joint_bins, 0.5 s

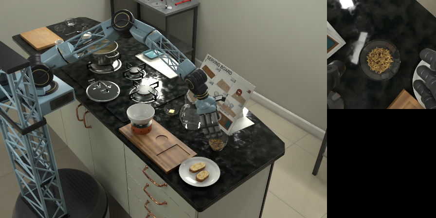R joints 28 62 -55 76 68 48 51, 560 -770 148, 22 -34 -91, -84 -55 0, 122, tips 0 -74 176, 30 71 178, 0 72 178, -30 71 178. Torso joints 591. Base. Camera -680 -1660 1367, 56 57 -60, 71 -70 0

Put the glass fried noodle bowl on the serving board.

133 139 134 119 128 127 132 205 128 128 128 128 128 128 128 128 128 128 128 128 128 128 128 128
